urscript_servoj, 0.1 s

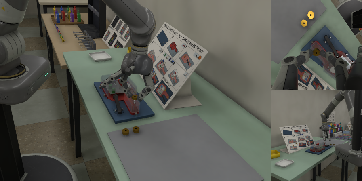R joints 8 20 13 110 -22 59 -170, 552 30 960, 0 0 -100, -95 30 0, 20, tips 0 -24 175, 30 126 156, 0 19 177, -30 126 156. Torso joints 718. Base. Camera 608 -770 1450, -6 86 -51, 99 12 9
servoj([0.1404, 0.3434, 0.2352, 1.9247, -0.3786, 1.0363, -2.9673])
rq_move(222)
set_thumb([0.000, -0.024, 0.175])
set_index([0.030, 0.126, 0.156])
set_middle([0.000, 0.019, 0.177])
set_ring([-0.030, 0.126, 0.156])
set_torso([0.718])
set_base([0.000, 0.000, 0.0000])

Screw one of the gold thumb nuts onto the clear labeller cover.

servoj([0.1377, 0.3555, 0.2347, 1.9308, -0.3768, 1.0151, -2.9547])
rq_move(247)
set_thumb([0.000, -0.015, 0.173])
set_index([0.030, 0.127, 0.156])
set_middle([0.000, 0.006, 0.172])
